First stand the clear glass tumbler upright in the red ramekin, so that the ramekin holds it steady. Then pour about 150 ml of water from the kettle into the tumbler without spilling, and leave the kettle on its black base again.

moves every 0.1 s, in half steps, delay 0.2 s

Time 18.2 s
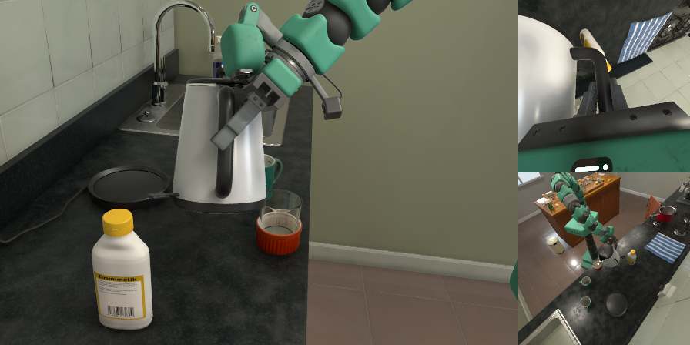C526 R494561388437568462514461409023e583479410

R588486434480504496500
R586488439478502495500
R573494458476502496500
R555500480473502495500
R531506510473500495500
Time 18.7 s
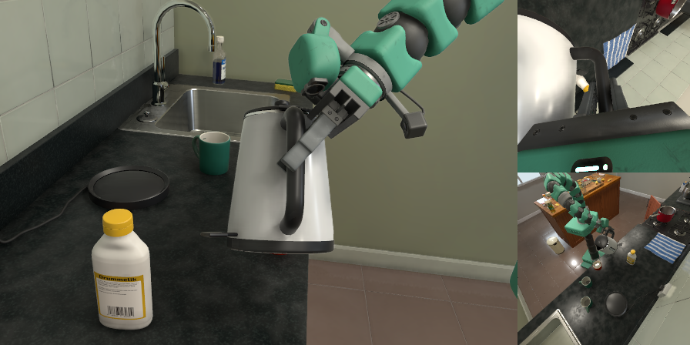C526 R516560371437559449509440420023e603482412

R509510533474500497500
R499510545475502499500
R499512545476502496500
R499508545476502496500
R497508546477502498500
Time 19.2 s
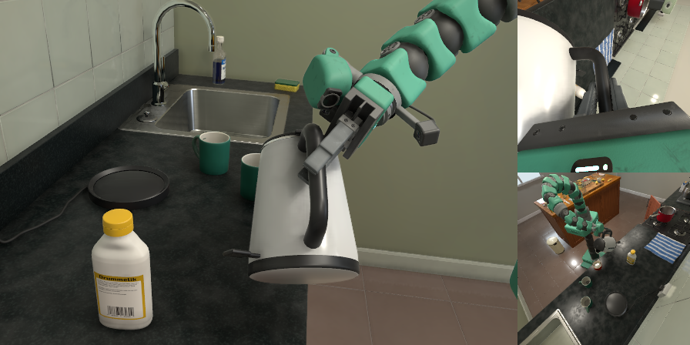C526 R519563377439544434507420441023e605495425

R497500541479502499500
R498494537483502497500
R499488531484500499500
R498486528487500500500
R498486523489500501500
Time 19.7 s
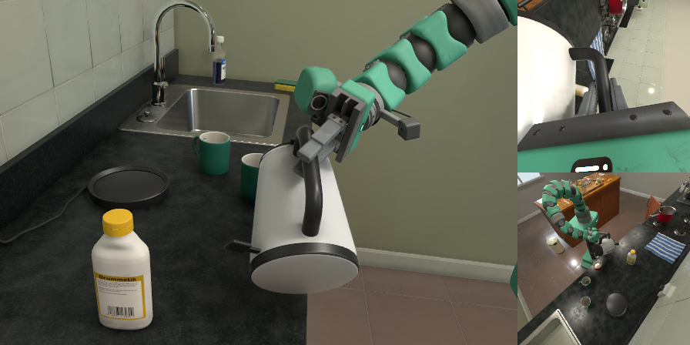C526 R518564387440531426504409459023e602503433

R500488513491500500500
R501490506
R502492504498502501500
R501494502496502502500
R501494502497500499500
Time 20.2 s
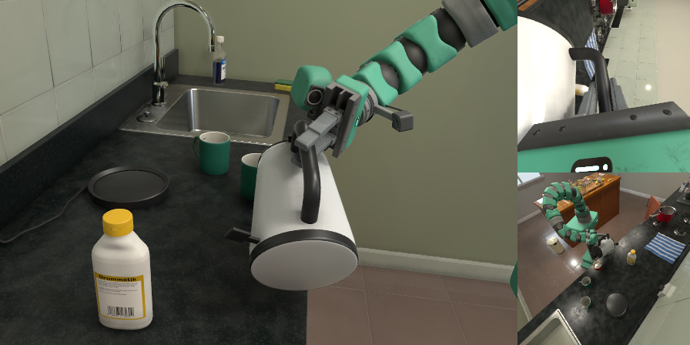C526 R518563390440527424504407464023e602505435

R503494501497500499500
hold
R503494501498500501500
hold
hold
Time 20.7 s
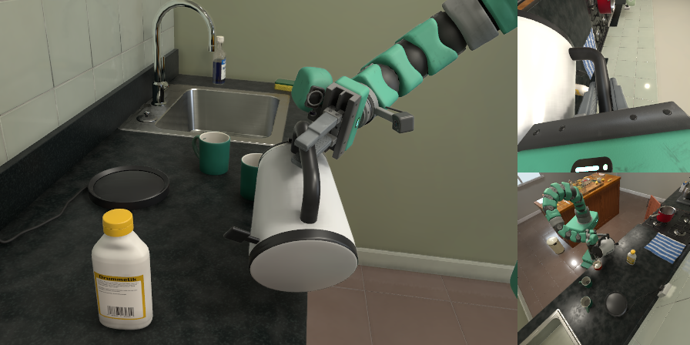C526 R518563390440526424504406466023e602505436

hold
hold
hold
hold
hold
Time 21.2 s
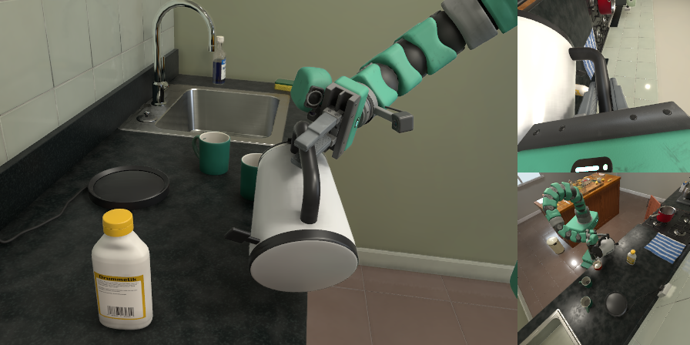C526 R518563390440526424504406465023e602505436

hold
hold
hold
hold
hold
